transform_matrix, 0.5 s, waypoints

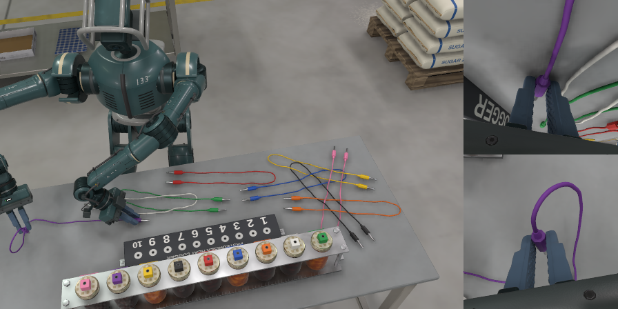R 586 -259 968, 44 22 -87, 47 -88 1, 14. L 477 32 836, 4 62 -79, -100 6 0, 14. Base. Camera 1229 369 2050, -65 0 -76, 0 100 -1
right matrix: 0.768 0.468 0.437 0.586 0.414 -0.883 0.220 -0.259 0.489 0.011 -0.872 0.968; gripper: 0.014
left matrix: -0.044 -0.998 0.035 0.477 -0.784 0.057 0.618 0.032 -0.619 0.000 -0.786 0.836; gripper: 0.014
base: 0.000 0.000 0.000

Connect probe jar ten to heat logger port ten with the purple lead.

right matrix: 0.769 0.468 0.436 0.593 0.414 -0.883 0.220 -0.241 0.488 0.011 -0.873 0.973; gripper: 0.000
left matrix: -0.039 -0.998 0.041 0.478 -0.793 0.056 0.607 0.033 -0.608 -0.009 -0.794 0.851; gripper: 0.000
